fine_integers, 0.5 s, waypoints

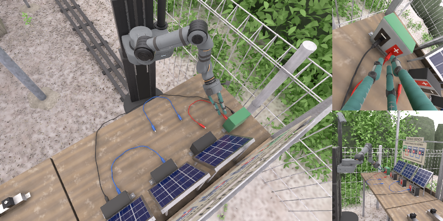R 586 343 71, 74 22 -63, 61 18 77, 27. Base. Camera 964 -211 1093, -43 20 -88, 34 94 4
58639,34288,7095,14716,19683,9361,2701,0,0,0

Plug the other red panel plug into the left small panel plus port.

57649,22401,8278,10831,23084,10819,2704,-12,3,0
